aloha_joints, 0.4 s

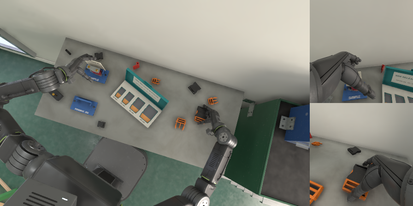R joints 40 40 -32 66 89 -59 -8, 604 -257 864, -15 54 -83, 97 26 0, 61, tips 13 -11 103, 13 89 104, 5 36 63, -8 34 55, -18 33 50. L joints 7 75 2 138 54 -68 92, 461 271 1062, 29 -51 -81, -86 -50 0, 81, tips 13 10 103, 18 -89 104, 3 -90 105, -11 -90 102, -24 -88 86. Torso joints 733. Base. Camera 370 -91 1911, 14 7 -99, 56 -83 2
[0.114, 1.317, 0.026, 2.402, 0.943, -1.181, 1.611, 1.00, 0.013, 0.010, 0.103, 0.018, -0.089, 0.104, 0.003, -0.090, 0.105, -0.011, -0.090, 0.102, -0.024, -0.088, 0.086, 0.691, 0.706, -0.564, 1.152, 1.547, -1.024, -0.147, 0.76, 0.013, -0.011, 0.103, 0.013, 0.089, 0.104, 0.005, 0.036, 0.063, -0.008, 0.034, 0.055, -0.018, 0.033, 0.050, 0.733, 0.000, 0.000, 0.000]

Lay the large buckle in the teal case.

[0.114, 1.317, 0.026, 2.402, 0.943, -1.181, 1.611, 1.00, 0.013, 0.010, 0.103, 0.018, -0.089, 0.104, 0.003, -0.089, 0.105, -0.011, -0.090, 0.102, -0.024, -0.088, 0.086, 0.686, 0.707, -0.564, 1.156, 1.542, -1.017, -0.138, 0.69, 0.013, -0.005, 0.104, 0.013, 0.084, 0.105, 0.005, 0.036, 0.063, -0.008, 0.034, 0.055, -0.018, 0.033, 0.050, 0.733, 0.000, 0.000, 0.000]
